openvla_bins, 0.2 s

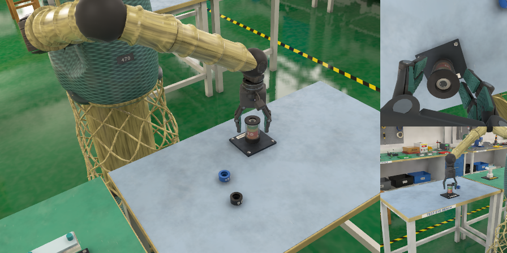R 207 -4 1299, 9 80 59, -99 0 15, 76. Base. Camera 852, -9 -80 -59

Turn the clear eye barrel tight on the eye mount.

127 120 122 127 123 124 174 128 128 128
